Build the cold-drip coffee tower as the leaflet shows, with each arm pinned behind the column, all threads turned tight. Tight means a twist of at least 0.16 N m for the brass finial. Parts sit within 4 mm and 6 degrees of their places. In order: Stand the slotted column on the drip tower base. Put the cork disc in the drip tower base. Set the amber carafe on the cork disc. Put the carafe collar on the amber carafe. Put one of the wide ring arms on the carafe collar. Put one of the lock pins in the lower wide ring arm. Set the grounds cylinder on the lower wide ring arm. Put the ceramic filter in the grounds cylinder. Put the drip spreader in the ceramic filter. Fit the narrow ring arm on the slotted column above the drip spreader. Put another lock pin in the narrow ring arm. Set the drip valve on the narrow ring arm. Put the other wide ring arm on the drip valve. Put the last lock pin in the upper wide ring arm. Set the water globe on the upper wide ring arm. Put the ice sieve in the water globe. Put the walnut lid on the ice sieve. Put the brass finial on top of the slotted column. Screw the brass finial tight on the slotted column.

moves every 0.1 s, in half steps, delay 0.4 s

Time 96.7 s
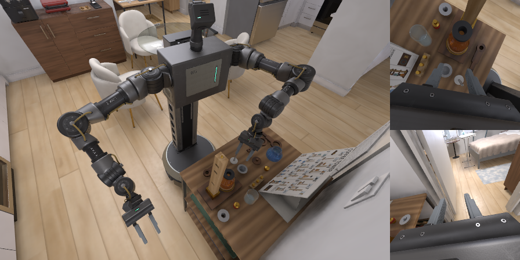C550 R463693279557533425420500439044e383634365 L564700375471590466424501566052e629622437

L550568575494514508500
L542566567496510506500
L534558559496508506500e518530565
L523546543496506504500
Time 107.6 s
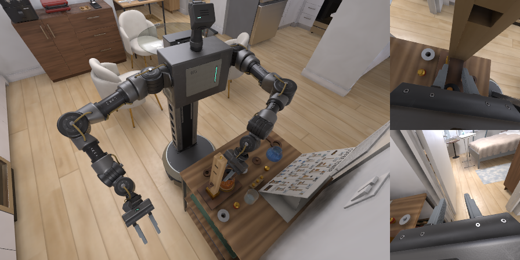C550 R463693279557533425420500440044e383634365 L534697343452581467442499581033e602628417

hold
hold
hold
hold
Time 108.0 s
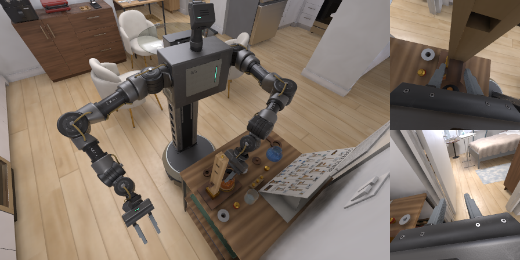C550 R463693279557533425420500440044e383634365 L534697343452581467442499582045e602628417

hold
hold
R512480508500492500485 L510482508
R526456513500484500500e494492504 L523464517500496502500e531470517
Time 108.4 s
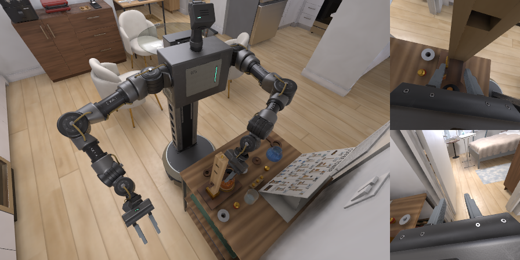C550 R463693279557533425420500440044e383634365 L534697343452581467442499582045e602628417

R543432521500474502500e486478510 L541452527498488504500e555470530
R553418528502468502500 L555456538496482504500
R561406532502464502500 L570470556496484504500
R565404534502462504500 L580486570498490502500
R571406536502464504500 L584498578502494500500
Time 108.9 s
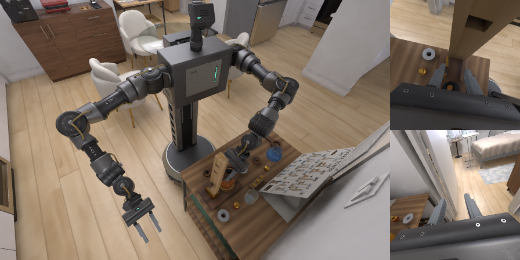C550 R465689280561533428423500436039e382633366 L536694345452581466441499581045e605625418

R575410540504466506500 L584498579502496500500
R577416544504470506500 L584498579502496500500
R579420548504476508500 L584498579500496500500
R584430550504480510500e539458469 L584498579502496500500
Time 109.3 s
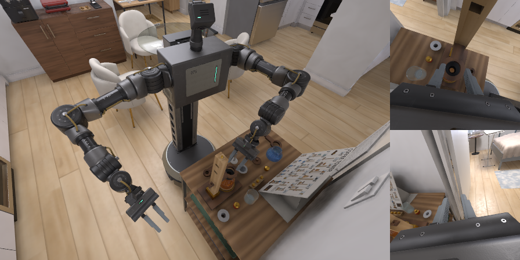C550 R477672286575535444441499419029e381628367 L549688355454579459433500575045e621623429

R590434551504484512500e549448465 L584500581502494500500
R592444553506490514500e559446462 L584502581504494498500
R594452555506494514500e563444464 L584504581504494496500
R592462555506500514500 L582504582506494496500
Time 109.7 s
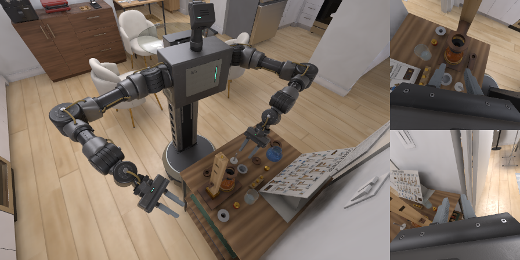C550 R490656294583539460457500410029e385622363 L563687369456580459431499573045e636623446

R594468557506504516500 L581506584508492494500e531486595
R596476559506508516500 L581510584508492494500
R598482561507510518500 L580510582508492494500
R598494559507512518500 L572512576510492494500
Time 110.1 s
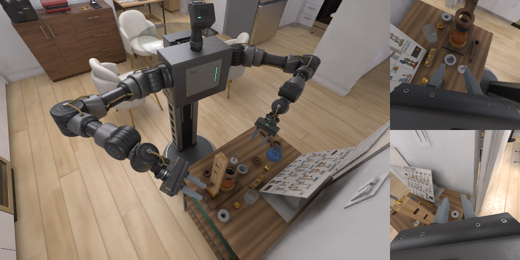C550 R510643306582548470466500406029e397611356 L582688388459581458428499569045e647622467

R600500561506514516500e632430488 L562510568510492492500
R596516559506516514500e636438496 L546510551508494494500
R592528557506518514500e640450504 L533506535506496496500
R588546553508520512500e642472506 L517502518504498498500
